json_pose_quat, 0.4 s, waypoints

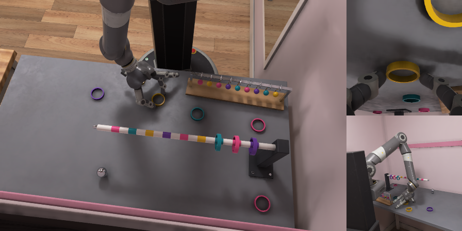R 399 -163 824, 39 42 -82, -72 70 1, 53, tips 0 -41 176, 30 121 160, 0 35 179, -30 121 161. Base. Camera 881 -191 1784, -37 7 -92, 20 98 0
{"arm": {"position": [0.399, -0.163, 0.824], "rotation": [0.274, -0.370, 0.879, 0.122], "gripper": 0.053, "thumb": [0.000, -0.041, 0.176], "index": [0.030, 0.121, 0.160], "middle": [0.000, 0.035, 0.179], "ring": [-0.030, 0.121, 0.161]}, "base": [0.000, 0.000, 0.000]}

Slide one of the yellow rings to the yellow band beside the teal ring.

{"arm": {"position": [0.400, -0.165, 0.845], "rotation": [0.274, -0.367, 0.880, 0.126], "gripper": 0.036, "thumb": [0.000, -0.037, 0.175], "index": [0.030, 0.115, 0.165], "middle": [0.000, 0.028, 0.176], "ring": [-0.030, 0.115, 0.165]}, "base": [0.000, 0.000, -0.001]}
